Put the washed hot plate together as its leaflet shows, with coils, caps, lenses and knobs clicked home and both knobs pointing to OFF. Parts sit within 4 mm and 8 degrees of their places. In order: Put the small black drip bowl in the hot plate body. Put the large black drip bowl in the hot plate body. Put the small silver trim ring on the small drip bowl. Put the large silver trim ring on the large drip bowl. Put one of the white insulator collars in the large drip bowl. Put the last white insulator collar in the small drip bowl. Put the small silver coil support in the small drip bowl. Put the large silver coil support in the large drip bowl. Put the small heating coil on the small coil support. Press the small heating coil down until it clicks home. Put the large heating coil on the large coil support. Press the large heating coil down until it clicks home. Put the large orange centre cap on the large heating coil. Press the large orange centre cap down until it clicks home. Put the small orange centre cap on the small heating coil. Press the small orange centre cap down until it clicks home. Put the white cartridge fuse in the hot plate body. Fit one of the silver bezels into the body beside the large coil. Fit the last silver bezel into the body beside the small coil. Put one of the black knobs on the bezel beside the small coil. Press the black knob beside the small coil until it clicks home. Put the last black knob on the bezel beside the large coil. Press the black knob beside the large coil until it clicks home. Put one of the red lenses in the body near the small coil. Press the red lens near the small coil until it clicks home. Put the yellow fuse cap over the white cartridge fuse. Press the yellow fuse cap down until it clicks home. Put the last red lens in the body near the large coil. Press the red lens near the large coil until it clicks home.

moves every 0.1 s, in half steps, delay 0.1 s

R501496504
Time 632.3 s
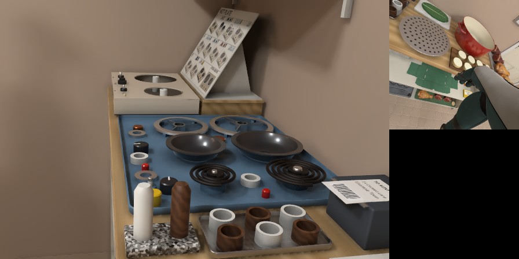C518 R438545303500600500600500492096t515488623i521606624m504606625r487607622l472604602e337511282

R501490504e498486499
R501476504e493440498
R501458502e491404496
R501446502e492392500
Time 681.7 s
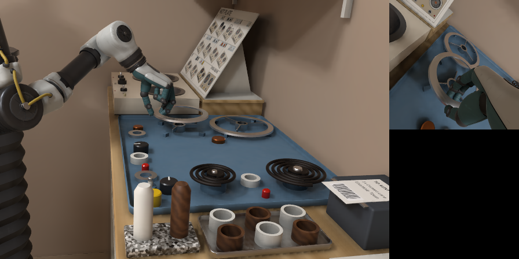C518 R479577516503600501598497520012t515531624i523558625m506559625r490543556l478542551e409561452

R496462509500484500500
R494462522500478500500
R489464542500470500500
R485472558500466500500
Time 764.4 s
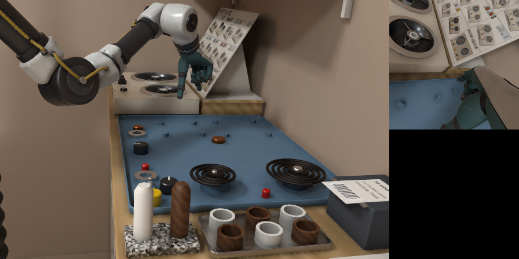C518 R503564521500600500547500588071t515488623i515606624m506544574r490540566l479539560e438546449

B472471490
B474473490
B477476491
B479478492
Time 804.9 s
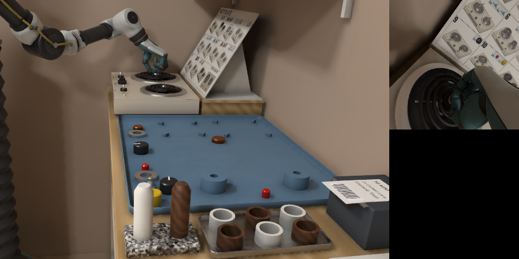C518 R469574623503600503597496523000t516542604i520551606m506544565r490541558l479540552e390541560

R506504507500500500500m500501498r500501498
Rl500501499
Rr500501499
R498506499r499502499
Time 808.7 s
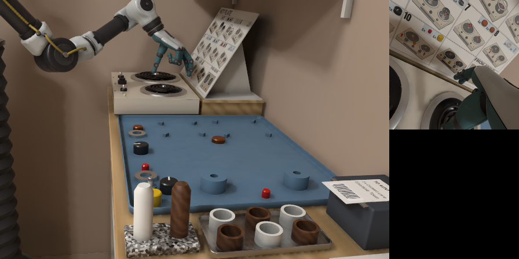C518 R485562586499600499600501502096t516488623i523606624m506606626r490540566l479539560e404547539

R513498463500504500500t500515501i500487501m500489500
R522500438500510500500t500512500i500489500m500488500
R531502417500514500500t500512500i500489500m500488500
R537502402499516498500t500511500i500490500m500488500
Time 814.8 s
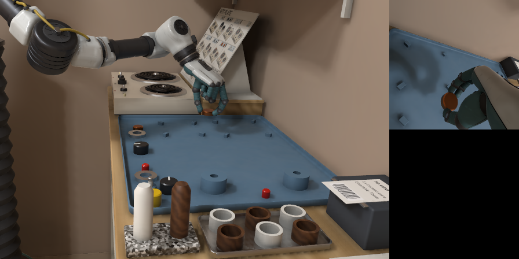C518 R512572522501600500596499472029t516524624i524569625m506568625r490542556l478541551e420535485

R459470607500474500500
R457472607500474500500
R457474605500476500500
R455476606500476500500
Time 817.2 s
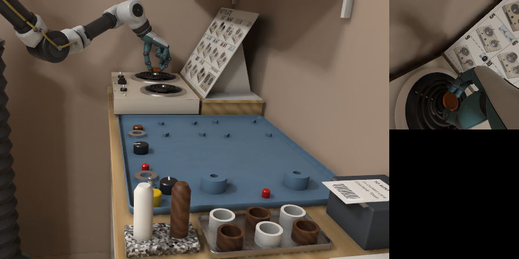C518 R468566623501600501585499553029t516524624i524569625m506568625r490542556l478541551e392542557

R500508500498502501500
R500510500
R498506501
R496504499
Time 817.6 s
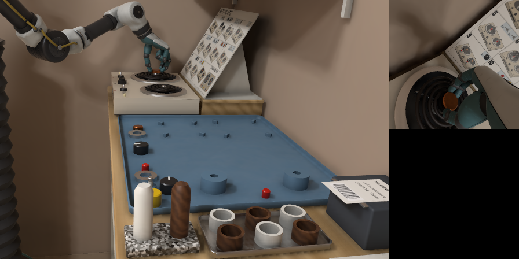C518 R469568623501600500585499552029t516524624i524569625m506568625r490542556l478541551e392542558

R496504499
hold
hold
hold
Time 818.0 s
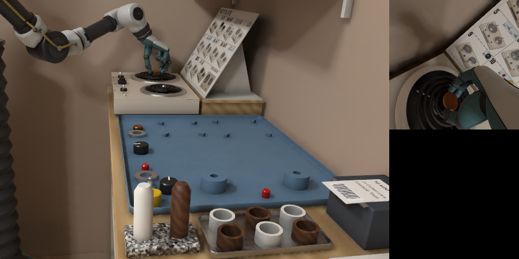C518 R469569623501600500585499552029t516524624i524569626m506568625r490542556l478541551e392543557

Rt501508499i499495499m500495498r500501500
Rt500503500i500498500m500498500
Rt500499500i500501500m500501500r500499500
Rt500497500i500503500m500503500r500499500
Rt500495500i500505500m500505500
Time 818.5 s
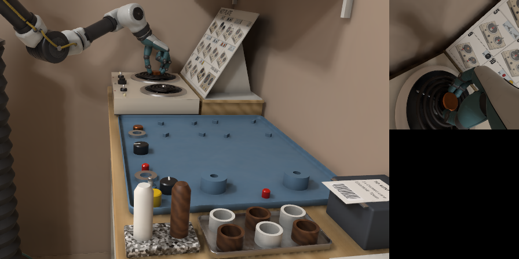C518 R469569623501600500585499552033t515522624i524571626m506570626r490542556l478541551e392543557

hold
Rt500498500m500504500r500500502l500499501
Rr500500504l500499503
Rr500499503l501498504
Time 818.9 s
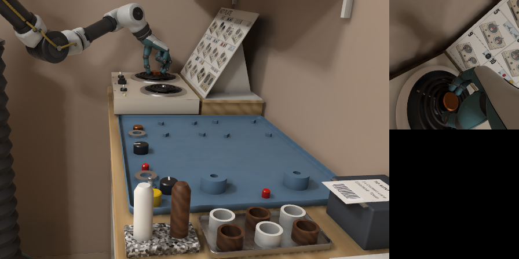C518 R469569623501600500585499552041t515519624i524575626m506575626r491542558l478540552e392543557

Rr500499506l501499505
R498494499
R498490499r500500504l500500502
R498484499l500500502
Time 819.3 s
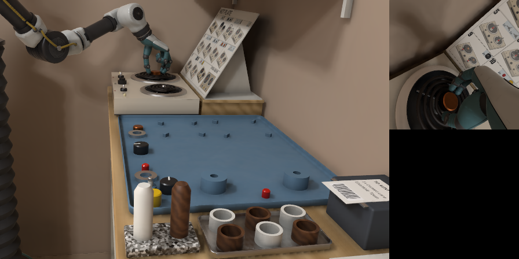C518 R469569623501600500585499552041t515519624i524575626m506575626r491540564l479539557e392543557

R496478499r499500502
R491476496l500500502
R476480490
R466490482501500502500r500500501
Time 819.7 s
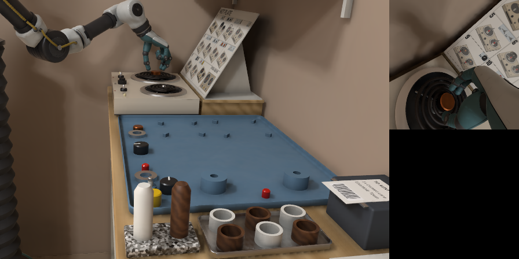C518 R466565622501600500585499552041t515519624i524575626m506575626r490540566l478539559e391543557

R469498484
R480504489
R490508494
R496510499
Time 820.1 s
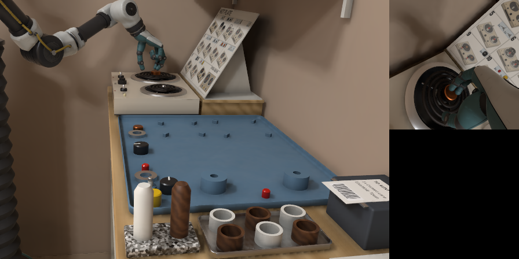C518 R463566620500600500585500552041t515519624i524575626m506575626r490540566l478539559e388546555

R496506501
hold
Ri500501500
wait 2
R496514499
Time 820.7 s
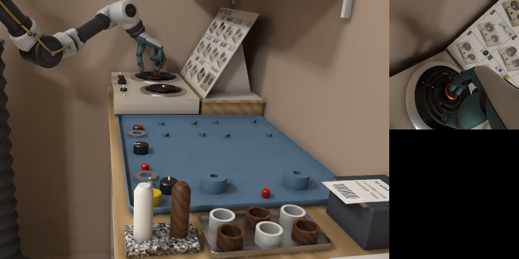C518 R463567620501600500585499552041t515519624i524574625m506575625r490540566l478539559e388546555

R496526499i500501500
R496536499
R495546497m500501501
R494550500
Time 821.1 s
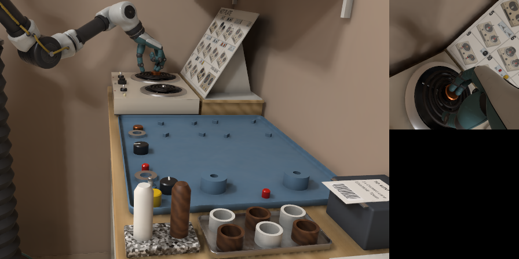C518 R463567620503600503585496552039t515519624i523573625m506573624r490540566l478539559e388547555

R493554498i501503501
R493556498i501504501m500503502
R493552498
R491538498i501506502m501504503
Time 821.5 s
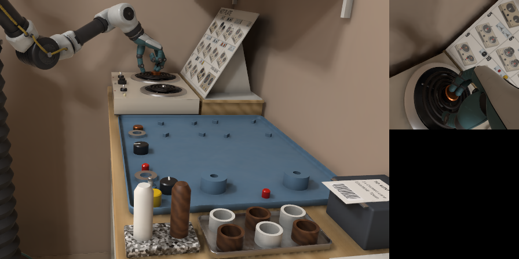C518 R464568620505600504585493552038t515519624i523572624m506572623r490540566l478539559e387547554

R491522498m501505504
R493510498491498511500m501505504
R494500500i501506502
R494500500
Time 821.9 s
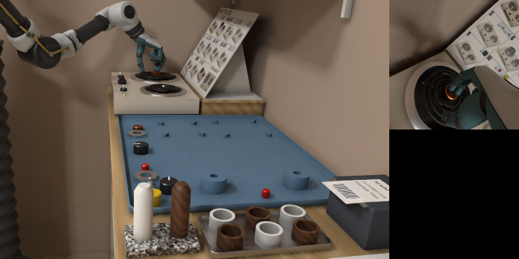C518 R463567620502600501585498553041t515519624i524576626m507575626r490540566l478539559e388547555

Rm500504502
R496502501i500501500
Ri500499500
Ri499497499m500503501
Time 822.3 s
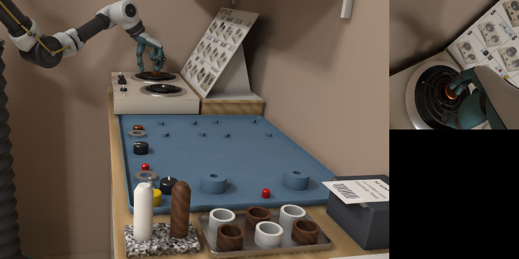C518 R463567620501600500585499553043t515519624i524578626m506575626r490540566l478539559e388546555

R496498501i499496499
R496492501m500503500
R501488504t500495500i500503500m500508500
R508488506i500504500m500506499
R513492509m500501499
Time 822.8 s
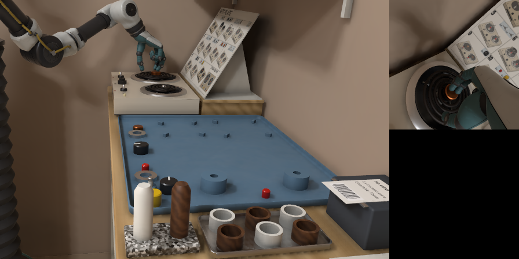C518 R463566620500600499585500553047t515517624i524577626m506581627r490540566l478539559e389545556

R515494510
R517494510
R517496510499500498500m500499500
R513496509
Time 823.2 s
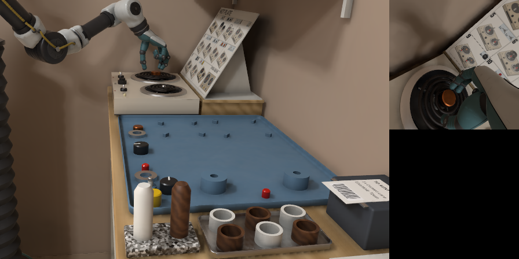C518 R467565622500600499585501553050t515514624i524579626m506580626r490540566l478539559e392542558

R504496505
R498498501
R496504501
R496510501
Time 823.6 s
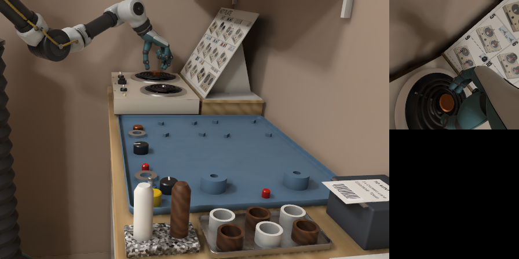C518 R469565623500600499585500553050t515514624i524579626m506580626r490540566l478539559e393542558

R498512501
R498510499
R498510499
R496508499
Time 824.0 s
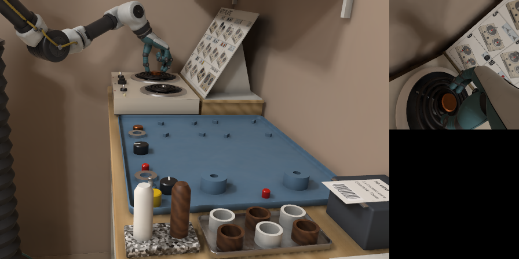C518 R469568623500600499585500553050t515514624i524579626m506580626r490540566l478539559e392542558

hold
hold
hold
Rt500505500i500495500m500494500
hold
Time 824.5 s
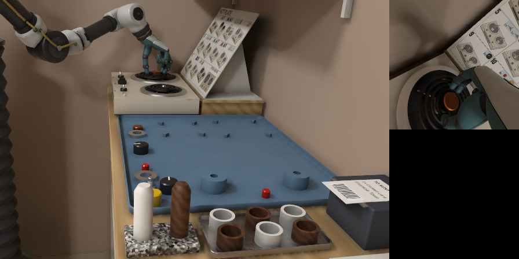C518 R468569623500600499585500553050t515514624i524579626m506580626r490540566l478539559e392542557

Rt500505500i500495500m500494500
Rt500504500i500494500m500494500
Rt500504500i500494500m500494500
Rt500504500i500494500m500494500
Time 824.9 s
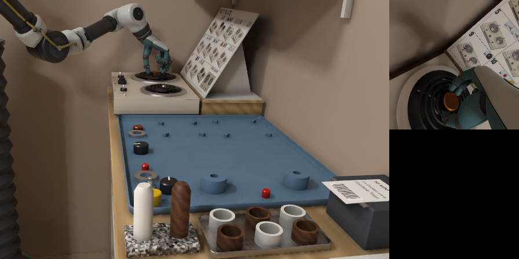C518 R468569623500600499585500553036t515520624i524572626m506571626r490540566l478539559e392542557

Rt500504500i500499500m500499500
Rt500504500m500500499
Rt500501500i500498500m500497499
Rt500504499i499494499m500494498r500500499l501500499
Rt500504499r500500497l501500497
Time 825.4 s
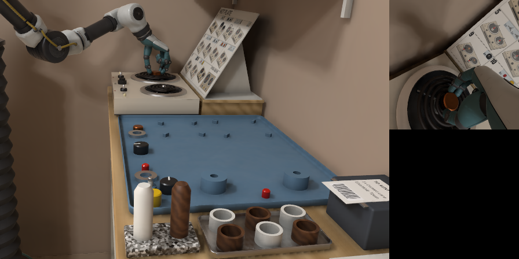C518 R468569623501600499585500553031t515524625i524570626m506570626r490540566l478539559e392542557

R498494499
R498492499r500500497
R496488499t500505499r500500497l500500498
R496488499
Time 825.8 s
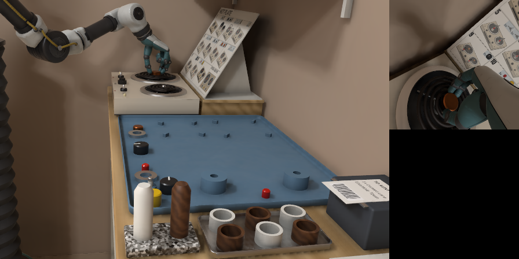C518 R469569623500600499585500553030t515524624i524569626m506570626r490540562l479539556e392542558

Rm500495499r500501497l500501498
hold
hold
hold
R498494499t500502499i500498499m500497499
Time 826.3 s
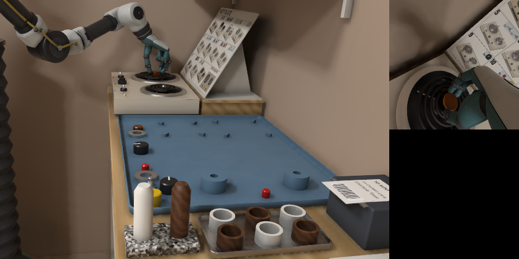C518 R469569623500600499585500553031t515523624i524570626m506570626r490541560l478540554e392542558

Rt500499500i500499500m500499500
Rt500498500i500502500m500502500
R496492499t500496500i500504500m500504500
R496482499t500495500i500505499m500505499
R498470499t500501500i499500500m500500499
R498458494500498500500t500498500i500503500m500503499r500500502l500500502
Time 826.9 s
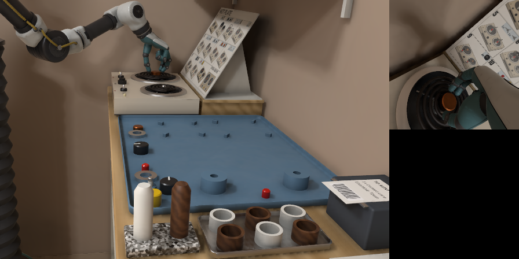C518 R468566623500600499585500553039t515520624i524574625m506574626r490541560l478540554e393542558

R498452484500496500500m500502500r500499505l500500503
R495456466500492500500i500502500m500502500
R494466450500488500500r500499503
R496478449500488500500r500500502l500500502
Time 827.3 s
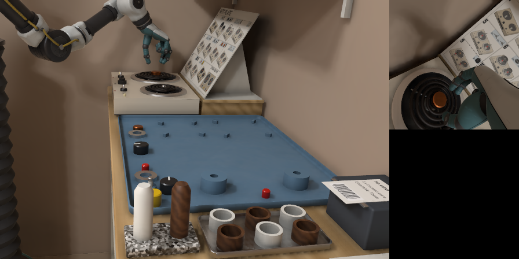C518 R468558617501600499582500557042t515519624i524576626m507576625r490540564l478540557e395543555

R496486462
R497492480
R496494495500498500500l501499501
hold
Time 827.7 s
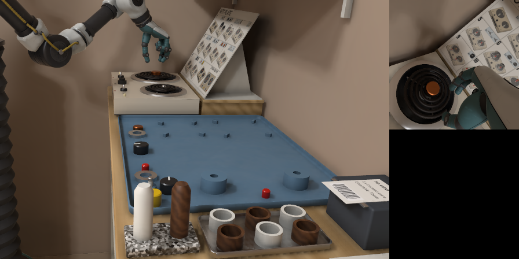C518 R468557612500600500580500560042t515518624i523575626m507576625r490540566l478540559e396545551

hold
R498496499
hold
hold
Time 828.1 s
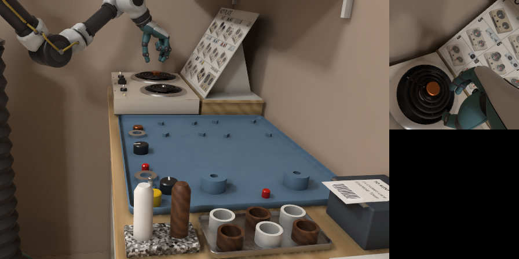C518 R468557612500600500580500560042t515518624i523575626m507576625r490540566l479539559e396545551

R498496499
hold
R498496499
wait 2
B499500496
B496499484
B491498467
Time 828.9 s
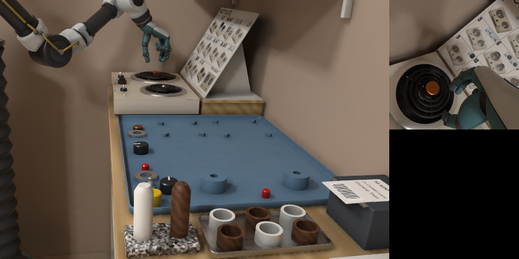C518 R469557611500600500580500559042t515518624i523575626m507576625r490540566l479539559e396545549

B487498451
B485497441
B484497436
B483497435
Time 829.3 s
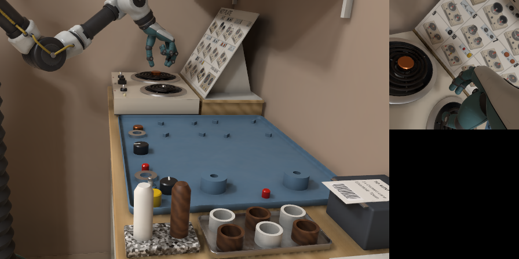C518 R476556581501600500589500546042t515518624i523575626m507576625r490540566l479539559e394545530

B484497440
B487498450
B491499465
B496499483
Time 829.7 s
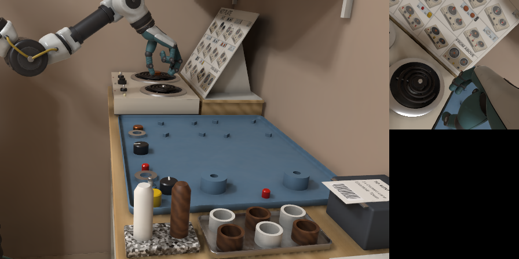C518 R478557549500600500595500531042t515518624i523575626m507576625r490540566l479539559e390545514

hold
hold
hold
hold
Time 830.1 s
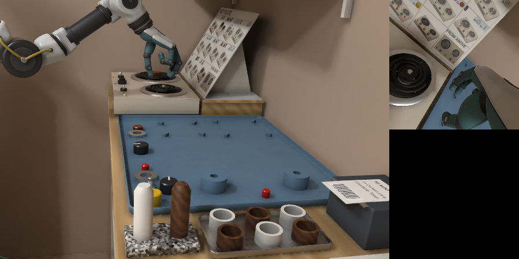C518 R479557546500600500596500529042t515518624i523575626m506576625r490540566l479539559e390545513

hold
hold
hold
hold
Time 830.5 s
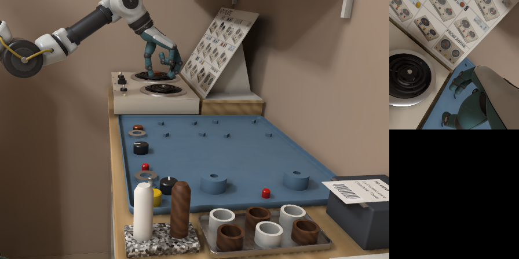C518 R478557546500600500596500529042t515518624i523575626m506576625r490540566l479539559e390545513

hold
hold
R495498497
R489504484500498500500
